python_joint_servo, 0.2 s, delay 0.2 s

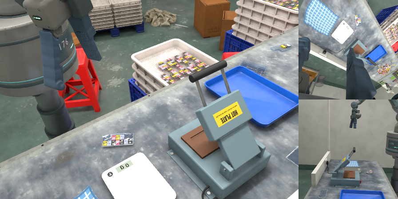R joints 46 30 100 15 53 -37, 444 -354 506, 12 17 -98, 30 93 20, 90. Torso joints 428. Camera 663 -768 762, -19 74 -64, 98 20 -6
arm.servo_j([0.803, 0.529, 1.752, 0.264, 0.918, -0.651])
arm.gripper.move(0.090)
torso.move(0.428)

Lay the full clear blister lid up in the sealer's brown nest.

arm.servo_j([0.844, 0.550, 1.914, 0.490, 0.742, -0.599])
